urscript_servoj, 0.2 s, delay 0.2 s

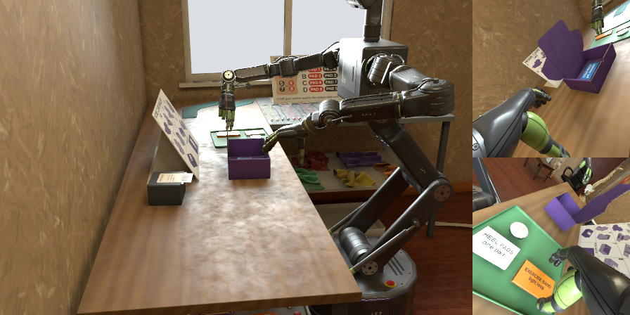R joints 64 49 -66 55 109 -77 -97, 550 -347 825, 15 -4 -99, -2 100 -4, 74, tips 15 3 125, 24 91 125, 6 91 125, -10 40 66, -22 39 60. L joints 108 96 -120 115 106 -31 -30, 421 360 920, 21 -14 -97, -79 56 -25, 96, tips 15 13 123, 21 -105 124, 4 -106 125, -13 -107 121, -28 -104 102. Torso joints 393. Base. Camera 700 1738 1447, -8 -93 -36, -100 10 -2
servoj([1.1235, 0.8472, -1.1545, 0.9610, 1.9101, -1.3356, -1.6858]) # right
rq_move(60) # right
set_thumb([0.015, 0.003, 0.125]) # right
set_index([0.024, 0.091, 0.125]) # right
set_middle([0.006, 0.091, 0.125]) # right
set_ring([-0.010, 0.040, 0.066]) # right
set_little([-0.022, 0.039, 0.060]) # right
servoj([1.8877, 1.6783, -2.0948, 2.0052, 1.8542, -0.5466, -0.5264]) # left
rq_move(0) # left
set_thumb([0.015, 0.013, 0.123]) # left
set_index([0.021, -0.105, 0.124]) # left
set_middle([0.004, -0.106, 0.125]) # left
set_ring([-0.013, -0.107, 0.121]) # left
set_little([-0.028, -0.104, 0.102]) # left
set_torso([0.393])
set_base([0.000, 0.000, 0.0000])

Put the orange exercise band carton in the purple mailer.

servoj([1.1131, 0.8429, -1.1537, 0.9514, 1.9078, -1.3201, -1.6696]) # right
rq_move(59) # right
set_middle([0.006, 0.092, 0.125]) # right
set_little([-0.021, 0.039, 0.059]) # right
servoj([1.8878, 1.6770, -2.0951, 2.0043, 1.8549, -0.5464, -0.5265]) # left
set_thumb([0.014, 0.013, 0.123]) # left
set_index([0.021, -0.105, 0.125]) # left
set_ring([-0.013, -0.106, 0.121]) # left
set_little([-0.028, -0.104, 0.103]) # left
set_base([0.000, 0.000, 0.0001])
